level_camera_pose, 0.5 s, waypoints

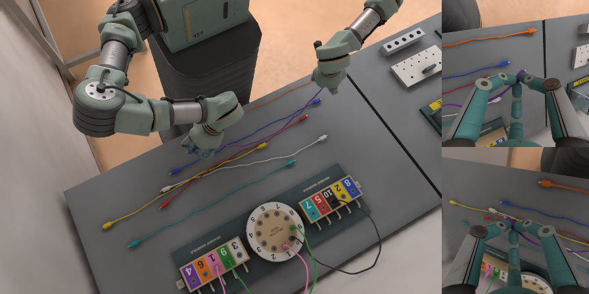R -70 902 329, -34 94 -7, 93 34 13, 7, tips 0 -17 147, 9 1 144, -8 1 144. L 351 902 558, 26 93 24, 62 -36 70, 7, tips 0 16 147, 9 -2 143, -8 -2 143. Base. Camera 1868, 0 94 35, 100 0 0
R483725332466594493593534513007t500500500i500500500m500500500 L588725390526593524562464570007t500500500i500500500m500500500 B500500500

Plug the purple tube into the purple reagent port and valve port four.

R477705303509599507595494469000t500501500i488497494m515495491 L561705352490599498526505596000t500497499i488503493m513504492
